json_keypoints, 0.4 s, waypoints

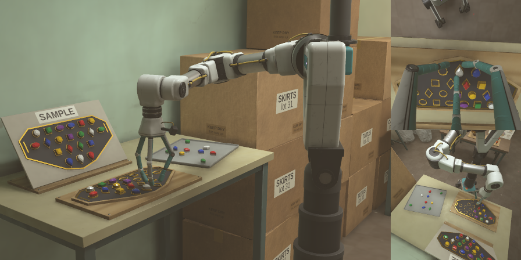R 507 -99 48, 0 0 -100, 83 56 0, 35, tips 0 -23 199, 20 11 199, -22 15 203. Base. Camera 157 1377 569, 14 -96 -23, -99 -15 0
{"arm": {"points": [506.4, -99.0, 168.5, 484.0, -114.6, 48.4, 529.9, -83.9, 48.5], "thumb": [0.0, -22.9, 199.0], "index": [19.6, 11.4, 199.4], "middle": [-21.7, 15.0, 202.8]}, "base": [0.0, 0.0, 0.000]}

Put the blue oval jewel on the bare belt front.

{"arm": {"points": [512.1, -224.3, 183.0, 496.1, -245.7, 63.0, 527.6, -203.2, 63.0], "thumb": [0.0, -22.1, 198.9], "index": [19.5, 11.2, 199.3], "middle": [-20.0, 11.9, 199.9]}, "base": [0.4, -0.1, 0.000]}
